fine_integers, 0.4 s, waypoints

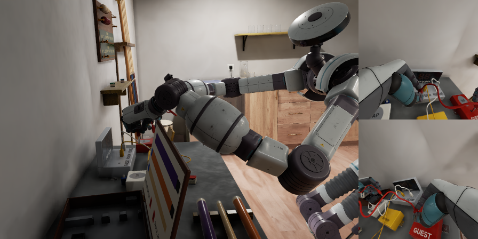R 887 9 107, -24 79 -56, 96 29 0, 1, tips 21 42 153, 24 72 155, 9 56 78. L 891 318 168, 12 -69 -72, -99 -16 0, 0, tips 20 -43 153, 24 -72 155, 9 -56 79. Base. Camera 652 1478 441, 7 -98 -20, -100 -7 -4
88740,943,10700,-13431,-18173,-7164,136,2067,4229,15297,2445,7234,15512,876,5574,7807,89146,31772,16775,19336,-16397,7840,36,2038,-4344,15349,2443,-7248,15542,891,-5591,7856,0,0,0

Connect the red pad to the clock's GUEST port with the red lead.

88753,743,10700,-13342,-18217,-7360,0,2345,4977,15094,2531,6579,15331,874,5525,7849,90343,31852,16775,19393,-16483,7788,75,2348,-5176,15107,2550,-6455,15315,892,-5513,7857,56,-11,-7
